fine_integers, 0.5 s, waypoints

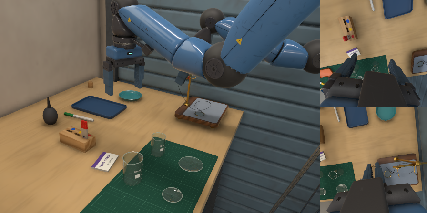R 552 63 168, 33 15 -93, 42 -91 0, 11. L 570 288 181, 0 0 -100, 0 -100 0, 94. Base. Camera -42 704 470, 66 -62 -43, -66 -75 7
55211,6344,16844,-29470,-6420,-5495,1126,56955,28788,18142,-31413,-2,5,9400,0,0,0

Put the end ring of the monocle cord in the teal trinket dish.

55202,6348,16849,-29475,-6420,-5490,891,56947,28793,18156,-31416,-1,4,9400,7117,4864,155
